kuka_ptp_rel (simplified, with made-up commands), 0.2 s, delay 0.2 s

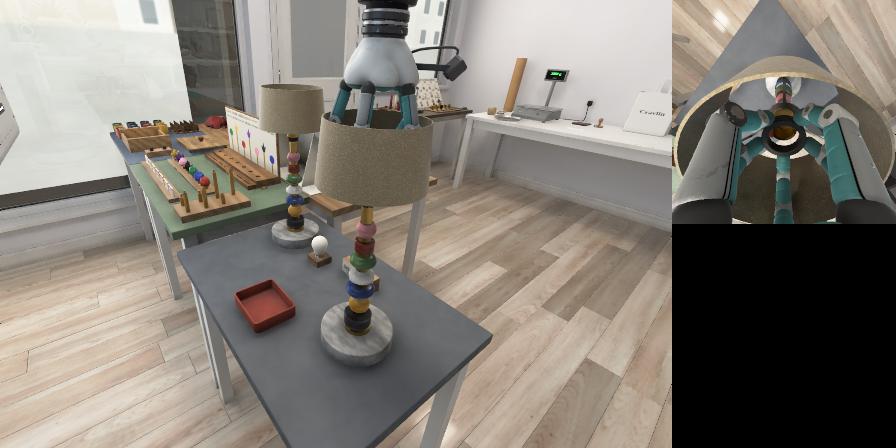R joints -7 28 108 0 45 -168, 568 61 399, -1 0 -100, -99 10 1, 48, tips 0 -32 146, 30 -10 146, 19 26 146, -19 25 146, -31 -11 146. Torso joints 850. Base. Camera 241 -292 528, 53 71 -48, 81 -58 4

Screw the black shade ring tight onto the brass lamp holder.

PTP_REL {A1 0.00, A2 0.36, A3 0.03, A4 0.00, A5 -0.38, A6 0.00}
GRIP(33.5)
SET_middle({middle_x 1.1, middle_y -0.2, middle_z 0.0})
SET_ring({ring_x -0.1, ring_y -1.1, ring_z -0.5})
SET_little({little_x 0.0, little_y 1.4, little_z -0.6})
